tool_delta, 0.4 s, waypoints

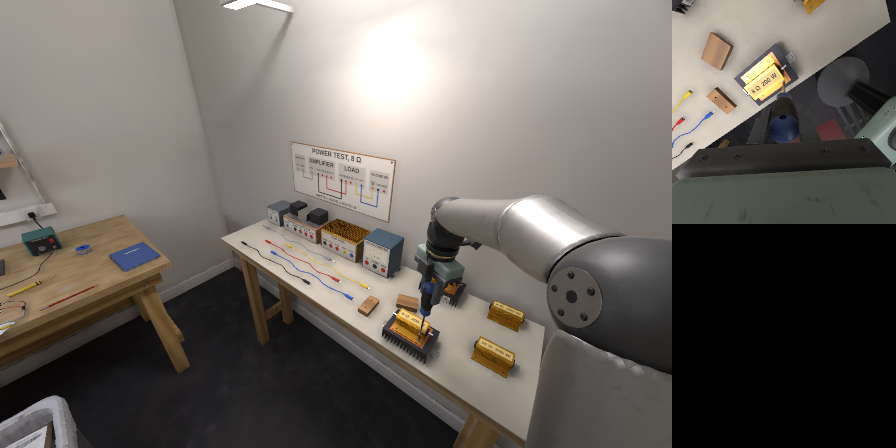R 237 457 475, -2 100 -1, 33 0 -94, 31. Base. Camera 684, 0 47 88, 100 0 0

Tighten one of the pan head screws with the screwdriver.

R498499500498500404491 B500500500
